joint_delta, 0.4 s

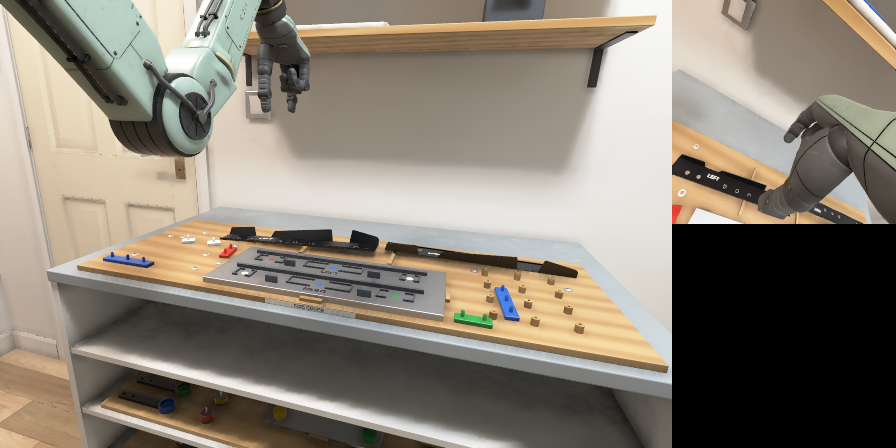R joints -17 38 106 -2 -107 4, 686 200 336, 1 2 -100, 98 21 1, 56, tips 20 3 149, 20 104 150, 8 52 90, -13 48 80. Torso joints 738. Base. Camera 70 -389 312, 79 56 -27, 58 -81 3

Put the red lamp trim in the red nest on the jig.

R533465504620536404476t501517483i502483481m500500499r500500500
